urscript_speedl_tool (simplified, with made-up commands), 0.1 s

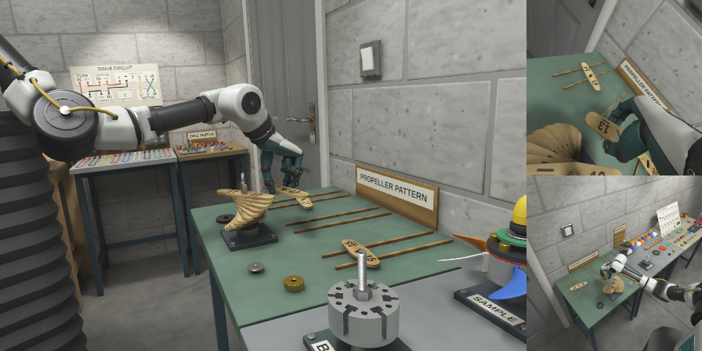R 26 211 785, -2 100 -1, 79 2 61, 30, tips 15 23 124, 24 67 126, 6 69 125, -10 42 56, -22 41 51. Base. Camera 322, -2 22 97, 100 7 0

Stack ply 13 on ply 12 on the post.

speedl(in_tool([0.063, -0.091, -0.151, -0.01, -0.02, -0.66]), a=5)
rq_move(214)
set_thumb([0.000, 0.000, 0.000])
set_index([0.000, 0.000, 0.000])
set_middle([0.000, 0.000, 0.000])
set_ring([0.000, 0.000, 0.000])
set_little([0.000, 0.000, 0.000])
set_base([0.000, 0.000, 0.00])
